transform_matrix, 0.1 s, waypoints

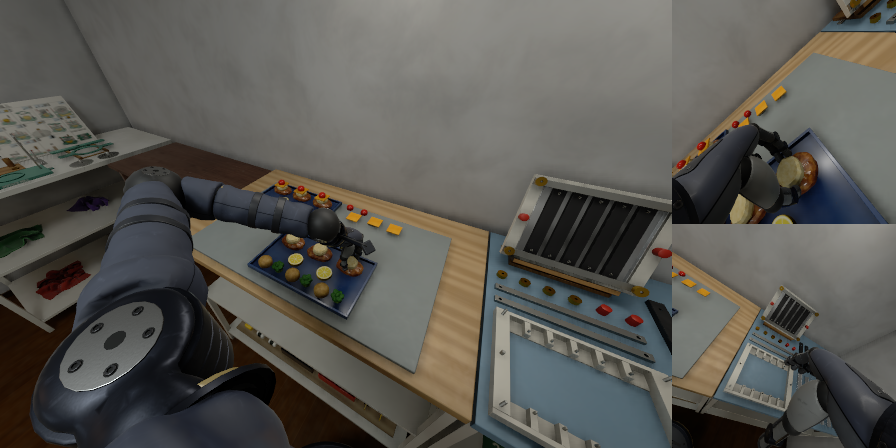R 334 -153 369, 0 0 -100, 100 0 0, 96, tips 15 -12 123, 21 106 124, 4 106 125, -13 107 122, -28 104 102. L 485 318 54, 0 0 -100, -99 -12 0, 39, tips 15 -15 125, 24 -70 126, 7 -70 126, -10 -41 61, -22 -40 55. Base. Camera 115 56 560, 59 50 -63, 65 -76 0
right matrix: 0.000 1.000 -0.001 0.334 1.000 0.000 0.000 -0.153 0.000 -0.001 -1.000 0.369; gripper: 0.096; thumb: 0.015 -0.012 0.123; index: 0.021 0.106 0.124; middle: 0.004 0.106 0.125; ring: -0.013 0.107 0.122; little: -0.028 0.104 0.102
left matrix: 0.115 -0.993 -0.001 0.485 -0.993 -0.115 -0.001 0.318 0.000 0.001 -1.000 0.054; gripper: 0.039; thumb: 0.015 -0.015 0.125; index: 0.024 -0.070 0.126; middle: 0.007 -0.070 0.126; ring: -0.010 -0.041 0.061; little: -0.022 -0.040 0.055
base: 0.000 0.000 0.000

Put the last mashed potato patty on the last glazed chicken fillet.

right matrix: 0.000 1.000 0.000 0.334 1.000 0.000 0.000 -0.152 0.000 0.000 -1.000 0.369
left matrix: 0.130 -0.992 -0.001 0.485 -0.992 -0.130 0.000 0.318 0.000 0.001 -1.000 0.054; gripper: 0.044; thumb: 0.015 -0.013 0.125; index: 0.024 -0.072 0.126; middle: 0.007 -0.073 0.126; ring: -0.010 -0.040 0.061; little: -0.021 -0.040 0.055
